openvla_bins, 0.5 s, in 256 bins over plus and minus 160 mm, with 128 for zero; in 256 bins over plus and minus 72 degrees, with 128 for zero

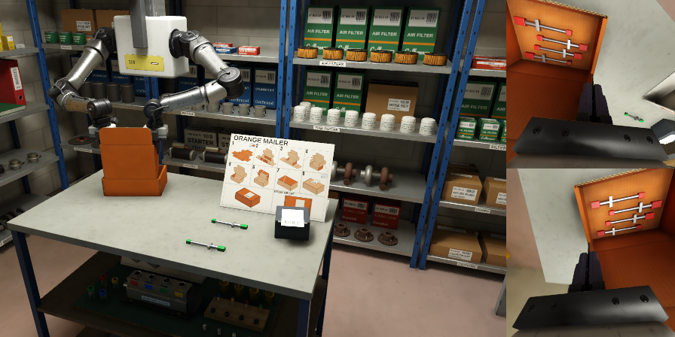R -614 -80 1619, -2 92 39, 100 1 3, 2. L -400 -78 1626, -1 92 39, 100 0 4, 2. Base. Camera 759, 2 -92 -39

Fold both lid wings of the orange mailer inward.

130 140 167 85 136 128 9 124 140 167 85 120 125 9 128 128 128
